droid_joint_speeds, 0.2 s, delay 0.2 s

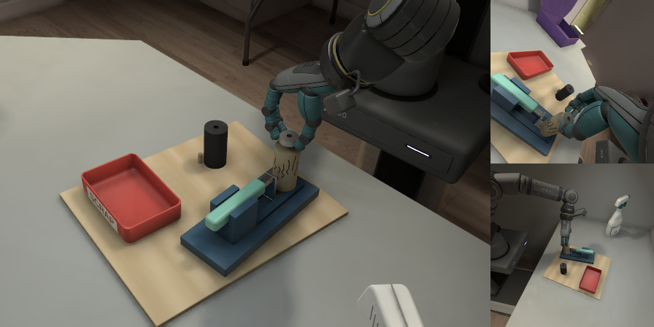R joints -14 24 7 87 -36 88 123, 477 43 872, 0 0 -100, -8 -100 0, 21, tips 13 23 104, 20 56 105, 5 57 106. Torso joints 391. Camera 918 315 1259, -61 -46 -65, -65 76 6

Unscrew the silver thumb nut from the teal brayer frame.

[0.04, -0.43, 0.11, 0.63, -0.34, -0.70, -0.73, 0.97, 0.003, 0.042, -0.014, -0.005, -0.007, -0.005, 0.000, -0.009, -0.008, 0.000]
